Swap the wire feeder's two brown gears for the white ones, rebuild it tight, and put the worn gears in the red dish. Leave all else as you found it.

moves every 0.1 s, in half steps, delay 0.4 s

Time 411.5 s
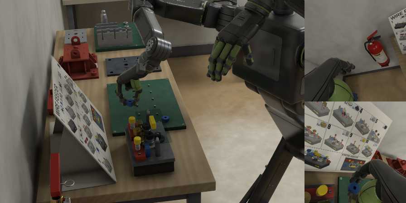C528 R479686605500600500402500519019t515530624i523562625m507564625r490541557l478541551e487620672 L545620520501600501584499554096t515512623i521394624m504394625r487393622l472396602e622605494

R548496399498416499500i500497499
R544502408498430499500t500507498
R536512426498446499500t501506498m500496499
R528518445498462499500t501505498m499497499
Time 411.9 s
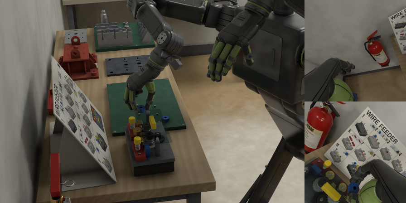C528 R490682582500600502414501449019t515530624i523562625m507564625r490543556l478541551e487618665 L545620520501600501584499554096t515512623i521394624m504394625r487393622l472396602e622605494

R518524469498474499500t501506498
R508524486498484499500t501509498i499496499m500495498
R501516498t501514496i499494498m500493497
Rt501517495i499492498m500492497
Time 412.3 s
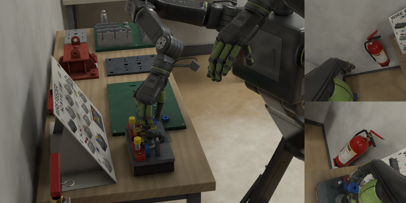C528 R499683564499600501447501415019t515529624i524562625m507565625r490543556l478541551e486620655 L545620520501600501584499554096t515512623i521394624m504394625r487393622l472396602e622605494

R501498503t501516495
Rm500492497
Rt501514496
R503502503t501513497i498494498m500493498
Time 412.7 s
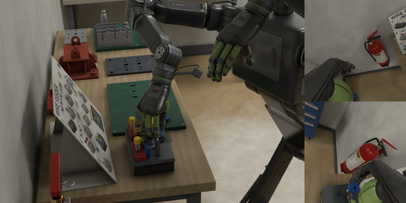C528 R500687560499600501456500410018t516530624i524562625m506564625r490543556l478541551e486623653 L545620520501600501584499554096t515512623i521394624m504394625r487393622l472396602e622605494

R503504503498500499500t501512497
R503506503t501511497i499495498m499494498
R501508503t500509498i499496499m499496499
R501508503t500507498i500497499
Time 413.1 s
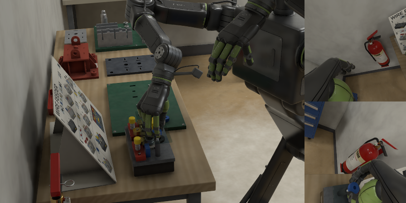C528 R501687560500600500456500410018t515530624i524561625m507564625r490543556l478541551e486623653 L545620520501600501584499554096t515512623i521394624m504394625r487393622l472396602e622605494

R501506503t500506499
Rm500497499
Rt500505499i499498499r500500501l500500501
hold
